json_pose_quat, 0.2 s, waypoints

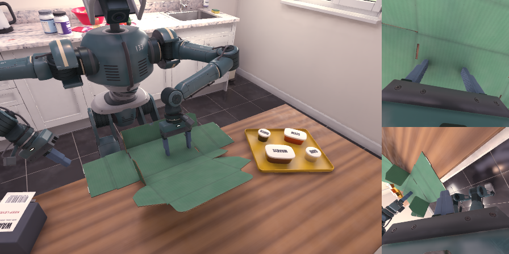R 356 -311 901, 27 55 -79, -34 -71 -62, 0. L 444 65 867, 24 0 -97, -2 -100 0, 80. Base. Camera 1015 -241 1473, -67 42 -61, 51 86 3
{"right": {"position": [0.356, -0.311, 0.901], "rotation": [0.317, -0.922, 0.209, -0.077], "gripper": 0.000}, "left": {"position": [0.444, 0.065, 0.867], "rotation": [0.001, 0.993, -0.011, 0.119], "gripper": 0.080}, "base": [0.000, 0.000, 0.000]}

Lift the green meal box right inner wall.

{"right": {"position": [0.357, -0.311, 0.895], "rotation": [0.317, -0.922, 0.209, -0.076]}, "left": {"position": [0.443, 0.065, 0.858], "rotation": [-0.004, 0.993, -0.011, 0.116], "gripper": 0.081}}
